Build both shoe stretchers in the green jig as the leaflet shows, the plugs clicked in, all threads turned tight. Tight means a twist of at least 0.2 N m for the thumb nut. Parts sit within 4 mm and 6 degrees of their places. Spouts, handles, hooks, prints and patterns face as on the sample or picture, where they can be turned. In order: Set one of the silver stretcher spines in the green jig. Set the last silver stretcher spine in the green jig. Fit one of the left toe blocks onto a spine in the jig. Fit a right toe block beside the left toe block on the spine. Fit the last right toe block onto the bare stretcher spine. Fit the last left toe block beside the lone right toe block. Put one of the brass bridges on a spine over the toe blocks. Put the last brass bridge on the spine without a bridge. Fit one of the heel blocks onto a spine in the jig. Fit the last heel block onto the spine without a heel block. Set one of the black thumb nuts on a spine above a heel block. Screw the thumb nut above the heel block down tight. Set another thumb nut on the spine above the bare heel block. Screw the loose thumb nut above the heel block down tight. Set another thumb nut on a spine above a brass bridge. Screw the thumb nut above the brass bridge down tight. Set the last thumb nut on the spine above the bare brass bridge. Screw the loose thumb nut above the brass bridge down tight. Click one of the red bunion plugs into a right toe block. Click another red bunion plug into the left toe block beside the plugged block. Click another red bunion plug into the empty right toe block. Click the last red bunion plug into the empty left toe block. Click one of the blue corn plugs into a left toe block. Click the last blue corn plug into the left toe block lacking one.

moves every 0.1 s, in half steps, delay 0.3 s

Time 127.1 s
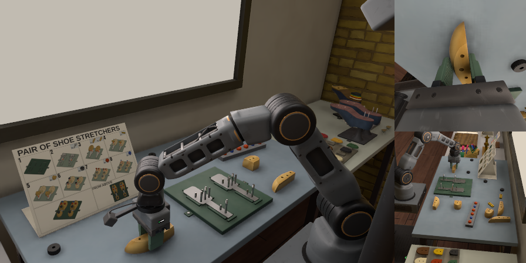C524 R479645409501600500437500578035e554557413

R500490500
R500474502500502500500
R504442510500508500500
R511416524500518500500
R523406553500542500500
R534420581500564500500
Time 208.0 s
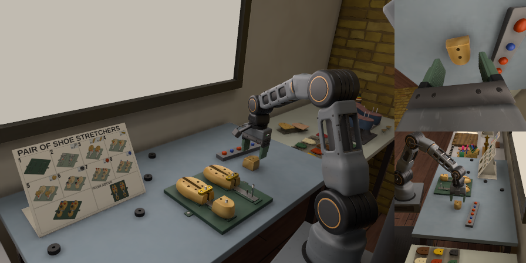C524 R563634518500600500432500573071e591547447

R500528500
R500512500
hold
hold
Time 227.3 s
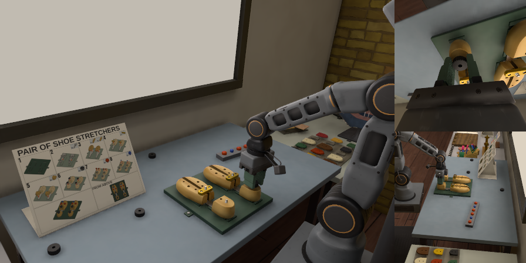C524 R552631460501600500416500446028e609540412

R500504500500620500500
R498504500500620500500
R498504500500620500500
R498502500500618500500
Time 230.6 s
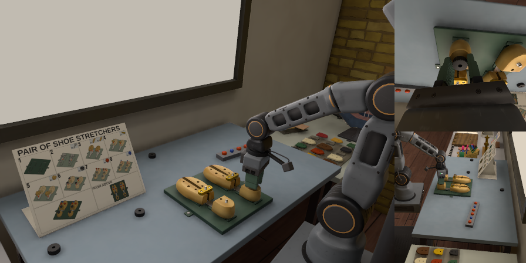C524 R552631460501600500448500414034e609540412

R500500500500474500500
R500500500500430500500
R500500500500394500500
R500500500500382500500
R500500500500380500500
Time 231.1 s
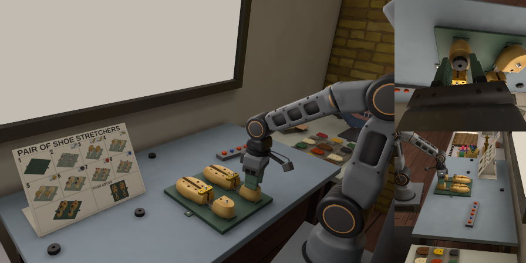C524 R552631460501600500454500411038e609540412

R500500500500382500500
R500500500500382500500
R500500500500380500500
R500500500500380500500
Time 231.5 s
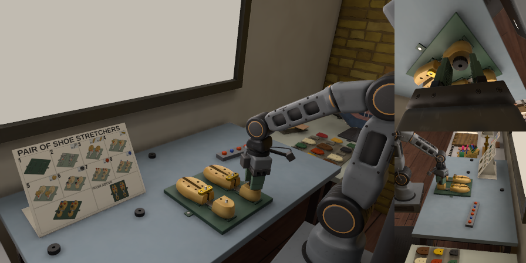C524 R552631460501600500531500405038e609540412

R500500500500380500500
R500500500500382500500
R500500500500382500500
R500500500500380500500
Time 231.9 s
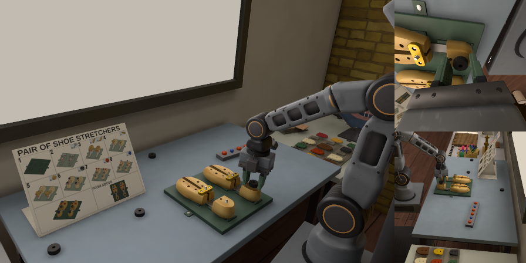C524 R552631460501600500592499460038e609540412

R500500502500380500500
R500500502500382500500
R500500500500382500500
R500500500500380500500
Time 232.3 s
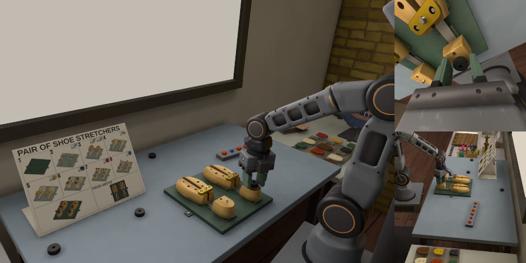C524 R552631460501600500591499542038e609540412

R500500500500380500500
R500500500500380500500
R500500500500380500500
R500500500500382500500
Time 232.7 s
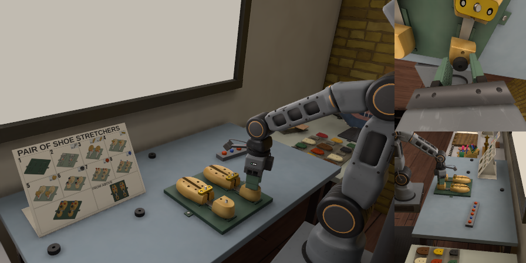C524 R552631460500600500528500596038e609540412

R500500500502382500500
R500500500502380500500
R500500500500380500500
R500500500500382498500
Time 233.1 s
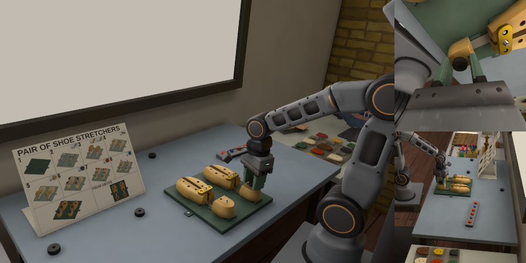C524 R552631460501600500446501584038e609540412

R500500500500382500500
R500500500500380500480
R502500500500382500500
R500500500500406500500
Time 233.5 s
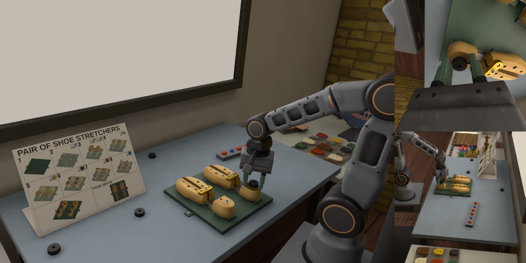C524 R552631460501600500401501516038e609540412

R500498500500450500500
hold
hold
hold
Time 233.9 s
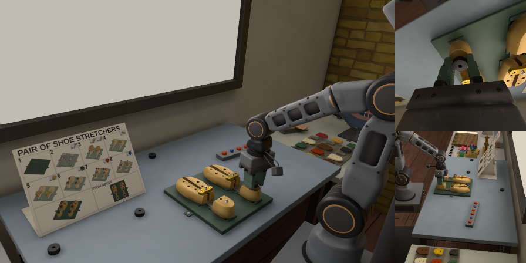C524 R552631460501600500420501441029e609540412

hold
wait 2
R500500500500548500500
R500500500500594500500
R500500500500616500500
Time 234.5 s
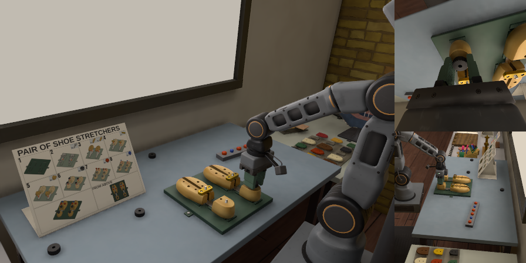C524 R552631460501600500424501435028e609540412

R500500500500618500500
R500500500500620500500
R500500500500618500500
R498500500500618500500
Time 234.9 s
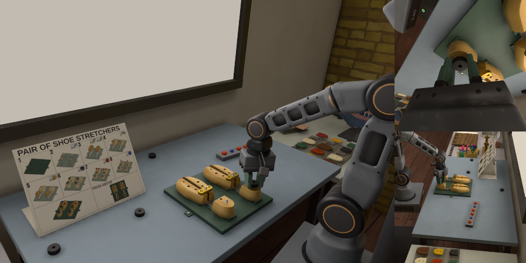C524 R552631460501600500400501493028e609540412

R498500500500618500500
R498500500500620500500
R498500500500620500500
R498500500500620500500
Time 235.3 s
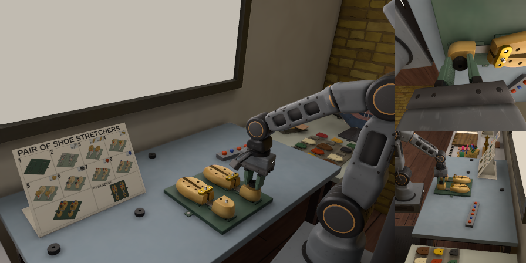C524 R552631460501600500429501570028e609540412

R498500500500618500500
R498500502500618500500
R498500502500618500500
R498500502502620500500
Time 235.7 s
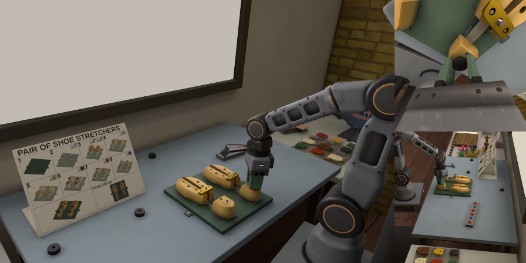C524 R552631460501600500506500600028e609540412

R498500502502618500500
R498500502500620500500
R500500502500620500500
R500500502500620500500
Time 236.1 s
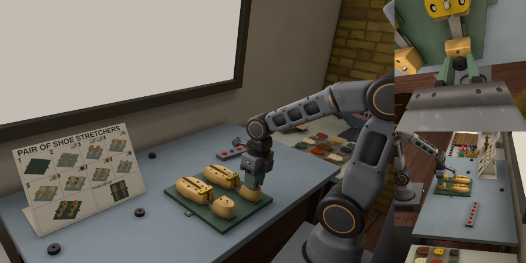C524 R552631460501600500579499561028e609540412

R500500502500618500500
R500500502500618500500
R498500500500618500500
R498500500500620500500
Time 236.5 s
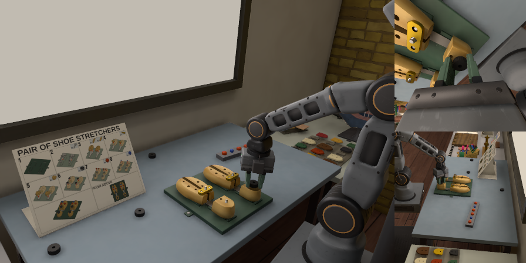C524 R552631460501600500598499481028e609540412

R500500500500618500500
R500500500500620500500
R500500500500620500500
R500500500500620500500
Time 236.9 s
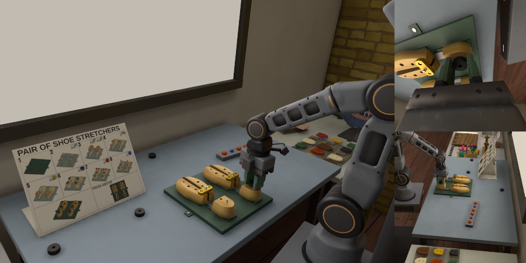C524 R552631460501600500551500414028e609540412

R500500500500610500500
R500500500500572500500
hold
hold
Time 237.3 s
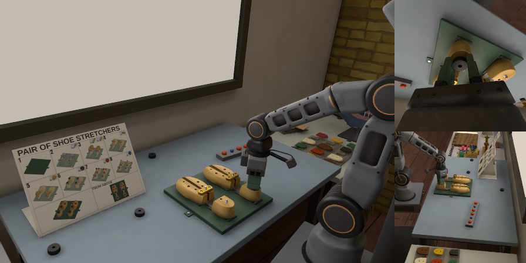C524 R552631460501600500469500405028e609540412

R500500500500500500500
R500500500500500500510
hold
hold
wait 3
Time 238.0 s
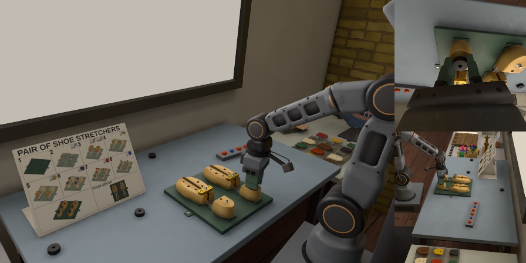C524 R552631460501600500449500414028e609540412

R500500500500492500500
R500500500500454500500
R500500500500410500500
R500498500500386500500
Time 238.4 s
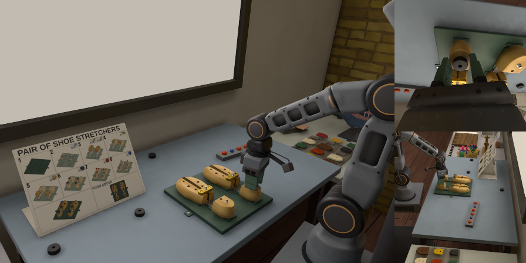C524 R552631460501600500450500414038e609540412

R500498500500382500500
R500500500500382500500
R500500500500380500500
R500500500500380500500
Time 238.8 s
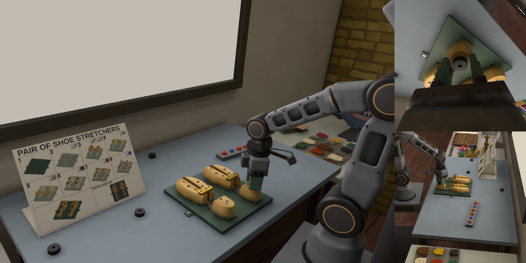C524 R552631460501600500510500401038e609540412

R500500500500380500500
R500500502500382500500
R500500502500382498500
R500500500500380500500
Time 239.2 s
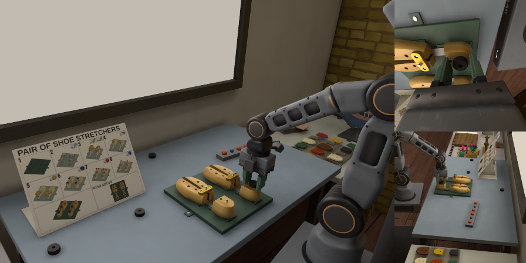C524 R552631460500600500582500442038e609540412

R500500500500382500500
R500500500500380500500
R500500500500382500500
R500500500500382500500
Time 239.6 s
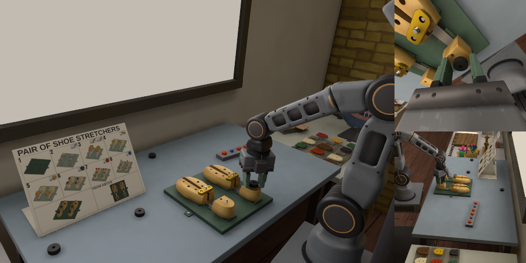C524 R552631460501600500597499523038e609540412

R500500500500382500500
R500500500500380500500
R500500500500380500500
R500500500500382500500
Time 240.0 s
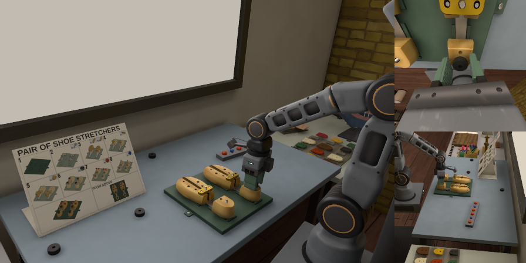C524 R552631460501600500547500588038e609540412

R500500500500382500500
R500500500500380500500
R500500500502380500500
R500500500502382500500
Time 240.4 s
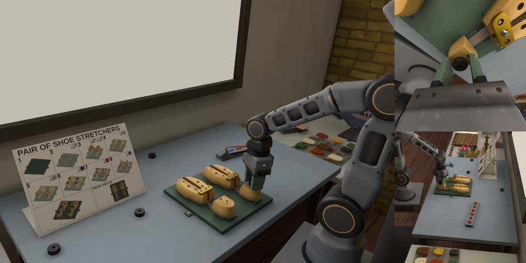C524 R552631460501600500465501594038e609540412

R500500500500382500500
R500500500500380500500
R500500500500380500480
R500500500500380500500
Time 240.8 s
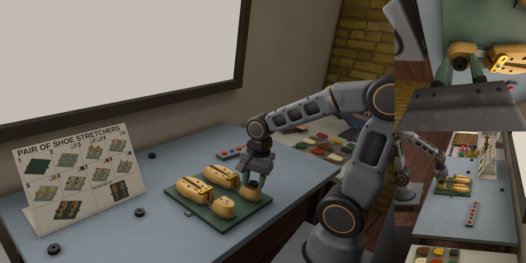C524 R552631460501600500407500536038e609540412

R500500500500388500500
R500500500500428500500
R500500500500472500500
hold
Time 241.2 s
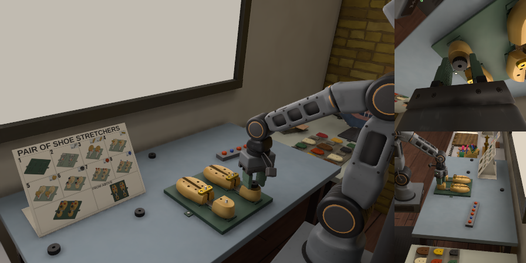C524 R552631460501600500412501453038e609540412

hold
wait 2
R500500500500548500500
R500500500500594500500
R500500500500618500500
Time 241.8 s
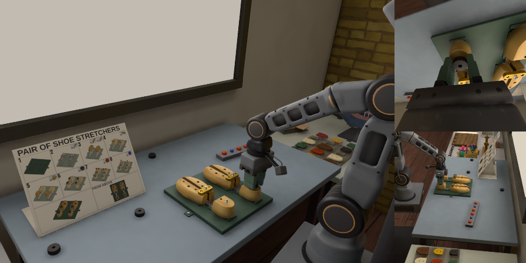C524 R552631460501600500424500435029e609540412

R500500500500618500500
R500500500500620500500
R500500500500618500500
R498500500500620500500
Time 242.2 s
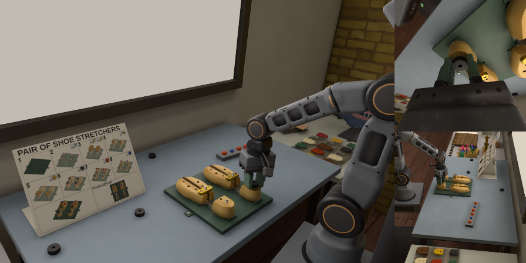C524 R552631460501600500402501482029e609540412

R498500500500620500500
R498500500500620500500
R498500500500620500500
R498500500500620500500
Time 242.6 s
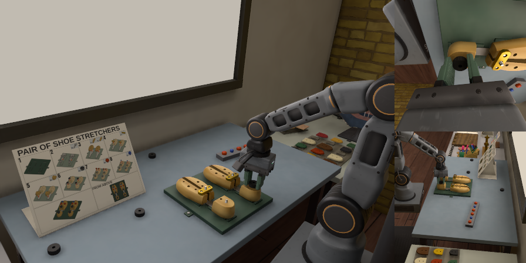C524 R552631460501600500422501562029e609540412

R498500500500620500500
R498500502500618500500
R498500502500620500500
R498500502500620500500
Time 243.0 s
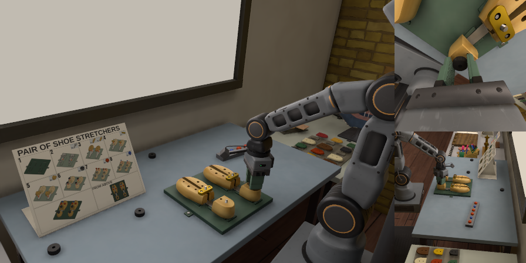C524 R552631460501600500496500600029e609540412

R498500502500620500500
R498500502500618500500
R500500502500620500500
R500500502502618500500
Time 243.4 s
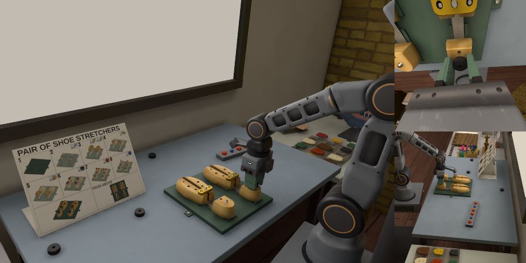C524 R552631460501600500572499569029e609540412

R500500502502620500500
R498500502500620500500
R498500500500618500500
R500500500502618500500
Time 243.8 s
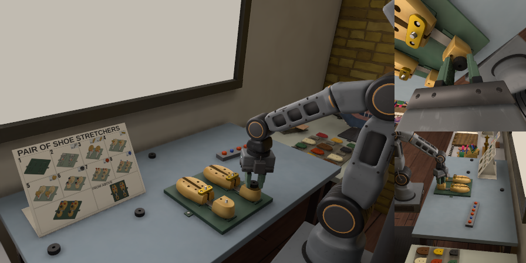C524 R552632460501600500600499492029e609540412

R500500500500620500500
R500500502500618500500
R500500500500620500500
R500500500500618500500
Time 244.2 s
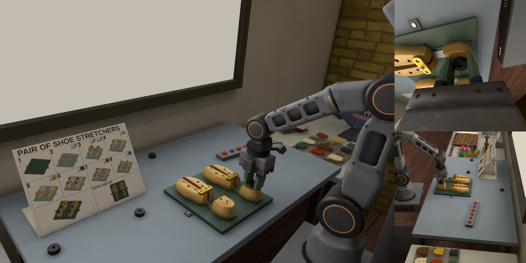C524 R552632460501600500559499419029e609540412

R500500500500612500500
R500500500500572500500
hold
R500500500500504500500
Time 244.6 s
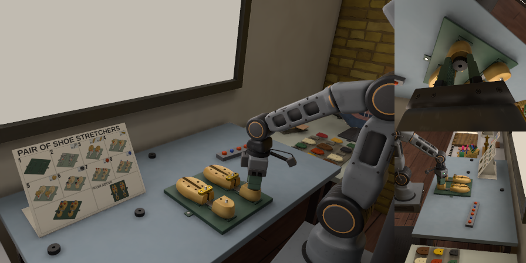C524 R552632460501600500479500402029e609540412

hold
R500500500500500500510
R500500500500500500509
hold
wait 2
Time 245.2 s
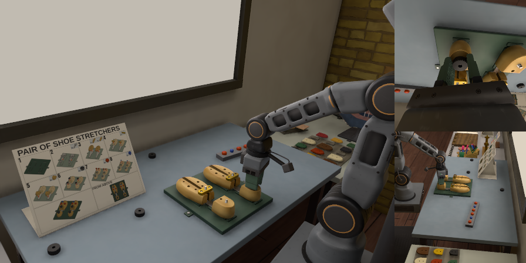C524 R552632460501600500449500414029e609540412

hold
R500500500500492500500
R500500500500454500500
R500500500500410500500
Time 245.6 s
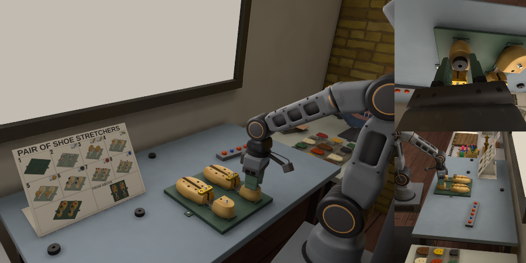C524 R552632460501600500449500414038e609540412

R500500500500386500500
R500500500500382500500
R500500500500382500500
R500500500500382500500
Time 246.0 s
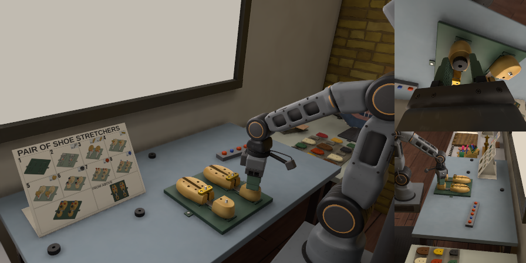C524 R552632460501600500479500402038e609540412

R500500500500382500500
R500500500500382500500
R500500500500380500500
R500500500500380500500
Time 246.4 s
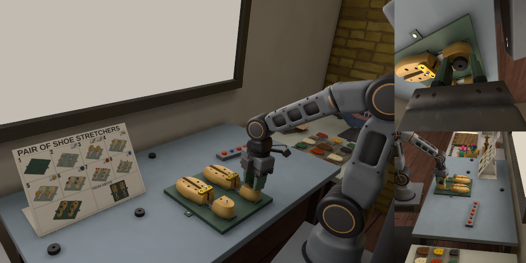C524 R552632460501600500559500419038e609540412

R500500500500380500500
R500498500500380500500
R500498502500382500500
R500500502500382500500
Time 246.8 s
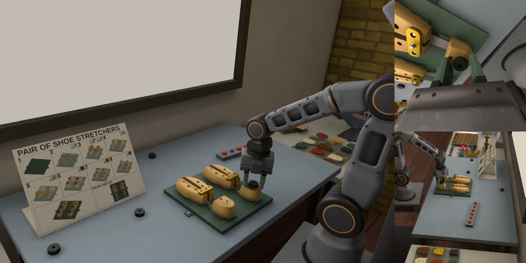C524 R552632460501600500600499491038e609540412

R500502500500382500500
R500500500500382500500
R500500500500380500500
R500500500500380500500
